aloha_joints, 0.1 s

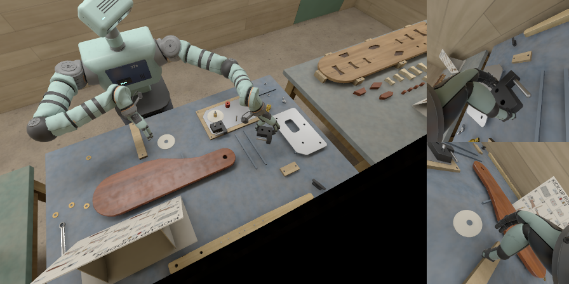R joints 95 46 -71 134 92 -111 129, 406 -20 90, -1 0 -100, 97 26 -1, 51, tips 13 7 105, 18 71 106, 3 71 106. L joints 64 63 -28 75 75 -113 100, 634 471 106, 1 0 -100, -62 -78 0, 60, tips 13 -2 105, 18 -74 105, 3 -74 105. Torso joints 192. Base. Camera 1007 71 845, -48 19 -85, 40 91 -3
[1.117, 1.104, -0.484, 1.311, 1.309, -1.971, 1.741, 0.74, 0.013, -0.002, 0.105, 0.018, -0.074, 0.105, 0.003, -0.074, 0.105, 1.654, 0.800, -1.237, 2.335, 1.603, -1.937, 2.250, 0.64, 0.013, 0.007, 0.105, 0.018, 0.071, 0.106, 0.003, 0.071, 0.106, 0.192, 0.000, 0.000, 0.000]

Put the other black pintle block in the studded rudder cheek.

[1.055, 1.190, -0.507, 1.537, 1.549, -2.294, 2.230, 0.56, 0.014, -0.024, 0.104, 0.018, -0.060, 0.104, 0.003, -0.066, 0.104, 1.652, 0.801, -1.237, 2.335, 1.601, -1.937, 2.248, 0.64, 0.013, 0.007, 0.105, 0.018, 0.072, 0.106, 0.004, 0.072, 0.106, 0.192, 0.000, 0.000, 0.000]
